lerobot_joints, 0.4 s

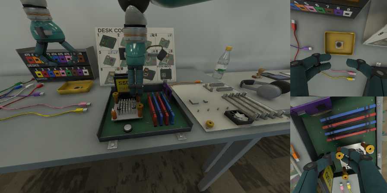R joints 92 35 -78 86 85 -83 -98, 486 -29 72, 1 0 -100, -98 19 -1, 10, tips 0 -14 146, 12 13 147, -12 13 147. L joints 91 46 -70 52 -94 84 -62, 647 263 125, 9 1 -100, 6 -100 -1, 33, tips 0 26 130, 12 -24 131, -12 -25 131. Torso joints 467. Base. Head -8 33. Camera 196 -12 235, 83 -12 -54, -14 -99 0
{"right_j1.pos": 92.1, "right_j2.pos": 34.7, "right_j3.pos": -77.7, "right_j4.pos": 86.4, "right_j5.pos": 85.2, "right_j6.pos": -82.5, "right_j7.pos": -98.0, "right_grip.pos": 8, "right_thumb_x.pos": 0.0, "right_thumb_y.pos": -14.4, "right_thumb_z.pos": 146.0, "right_index_x.pos": 11.5, "right_index_y.pos": 13.3, "right_index_z.pos": 147.0, "right_middle_x.pos": -11.5, "right_middle_y.pos": 12.9, "right_middle_z.pos": 147.4, "left_j1.pos": 91.2, "left_j2.pos": 46.1, "left_j3.pos": -70.1, "left_j4.pos": 51.8, "left_j5.pos": -94.0, "left_j6.pos": 84.3, "left_j7.pos": -61.6, "left_grip.pos": 26, "left_thumb_x.pos": 0.0, "left_thumb_y.pos": 26.0, "left_thumb_z.pos": 130.1, "left_index_x.pos": 11.5, "left_index_y.pos": -24.5, "left_index_z.pos": 130.7, "left_middle_x.pos": -11.5, "left_middle_y.pos": -24.6, "left_middle_z.pos": 130.9, "t1.pos": 466.8, "forward.pos": 0.0, "left.pos": 0.0, "turn_left.pos": 0.0, "pan.pos": -8.1, "tilt.pos": 32.9}

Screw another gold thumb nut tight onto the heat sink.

{"right_j1.pos": 91.5, "right_j2.pos": 34.7, "right_j3.pos": -77.1, "right_j4.pos": 86.7, "right_j5.pos": 84.7, "right_j6.pos": -83.2, "right_j7.pos": -57.0, "right_grip.pos": 0, "right_thumb_x.pos": 0.0, "right_thumb_y.pos": 3.4, "right_thumb_z.pos": 137.6, "right_index_x.pos": 11.5, "right_index_y.pos": -0.5, "right_index_z.pos": 141.5, "right_middle_x.pos": -11.5, "right_middle_y.pos": -0.7, "right_middle_z.pos": 141.4, "left_j1.pos": 91.1, "left_j2.pos": 46.0, "left_j3.pos": -70.2, "left_j4.pos": 51.8, "left_j5.pos": -94.0, "left_j6.pos": 84.2, "left_j7.pos": -61.6, "left_grip.pos": 26, "left_thumb_x.pos": 0.0, "left_thumb_y.pos": 26.3, "left_thumb_z.pos": 130.1, "left_index_x.pos": 11.5, "left_index_y.pos": -24.1, "left_index_z.pos": 130.8, "left_middle_x.pos": -11.5, "left_middle_y.pos": -24.1, "left_middle_z.pos": 130.8, "t1.pos": 467.2, "forward.pos": 0.0, "left.pos": -0.2, "turn_left.pos": 0.0, "pan.pos": -8.1, "tilt.pos": 32.9}
